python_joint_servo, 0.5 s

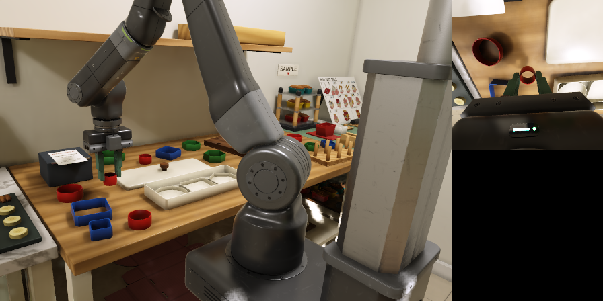R joints -25 37 94 0 49 25, 504 132 926, 0 0 -100, -2 -100 0, 34. Torso joints 471. Base. Camera -305 473 1270, 70 -65 -30, -67 -74 6
arm.servo_j([-0.428, 0.648, 1.640, 0.004, 0.853, 0.441])
arm.gripper.move(0.034)
torso.move(0.471)
base.move(0.000, 0.000, 0.000)

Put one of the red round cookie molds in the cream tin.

arm.servo_j([-0.303, 0.463, 1.848, 0.003, 0.833, 0.316])
arm.gripper.move(0.030)
